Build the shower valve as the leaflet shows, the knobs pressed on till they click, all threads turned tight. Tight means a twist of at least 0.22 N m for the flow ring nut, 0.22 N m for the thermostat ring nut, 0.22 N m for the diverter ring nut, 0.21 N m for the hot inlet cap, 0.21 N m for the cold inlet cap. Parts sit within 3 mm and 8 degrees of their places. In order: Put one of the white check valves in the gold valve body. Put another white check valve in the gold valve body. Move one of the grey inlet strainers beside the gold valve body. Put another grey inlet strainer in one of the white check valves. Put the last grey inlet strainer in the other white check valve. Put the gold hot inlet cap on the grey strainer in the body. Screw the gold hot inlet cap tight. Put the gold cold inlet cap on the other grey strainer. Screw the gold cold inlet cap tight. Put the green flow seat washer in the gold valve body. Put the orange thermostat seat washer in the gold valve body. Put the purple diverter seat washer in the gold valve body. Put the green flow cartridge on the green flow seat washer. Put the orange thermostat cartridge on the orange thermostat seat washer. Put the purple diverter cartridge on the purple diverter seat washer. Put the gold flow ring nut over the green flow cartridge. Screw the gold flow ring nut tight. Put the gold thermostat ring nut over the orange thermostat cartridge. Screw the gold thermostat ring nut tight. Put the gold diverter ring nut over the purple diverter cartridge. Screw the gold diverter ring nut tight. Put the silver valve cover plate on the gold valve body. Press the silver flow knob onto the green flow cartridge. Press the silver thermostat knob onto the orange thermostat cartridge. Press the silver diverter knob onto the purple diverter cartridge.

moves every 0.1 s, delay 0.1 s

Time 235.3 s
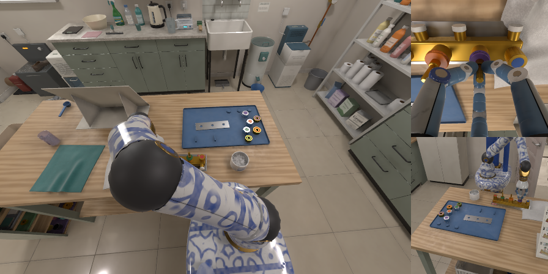C554 R449657343501600510414496552007t500489647i511506647m492505646e482553275 E496554

R500501500500502501500t500498499i502501499m498501499
R500499500t500497499i502501499m498501499
R500493500500501500500t500492500i507504500m492505500
R501486500t500487500i511506500m487508501e503497495
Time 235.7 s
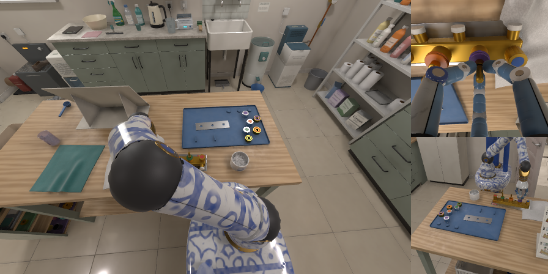C554 R449657343500600509416495554012t500485646i513507646m490506646e483553275 E496554

R503478501t500484500i514508500m484509501e507494494
R507472502500501500500t500487500i512507500m487508501
R527477508499503500500
R547487514499504500500
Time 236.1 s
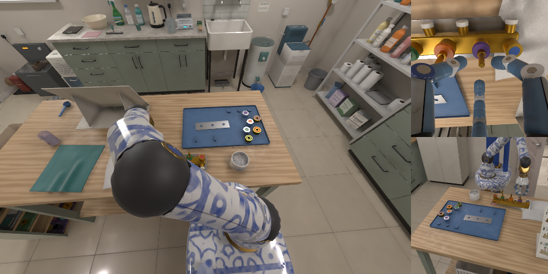C554 R451648343500600510416495555044t500469646i526515646m475514647e486550273 E496554

R555493517499505500500i501501500e523485509
R557496518499506500500e520489510
R557498517498505500500e519491512
R557499517498505500500
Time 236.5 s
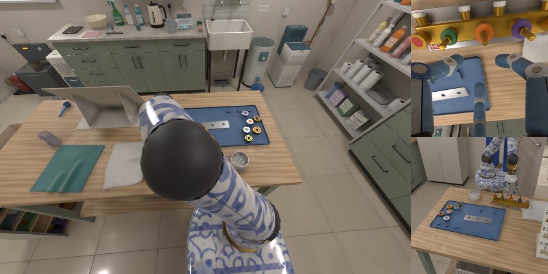C554 R477644351499600508421495562051t500466647i529517647m471517647e500542278 E496554

R557499518499506499500
R556500518499506499500
R556501517499505499500e510499517
R557501517499505499500e507501519
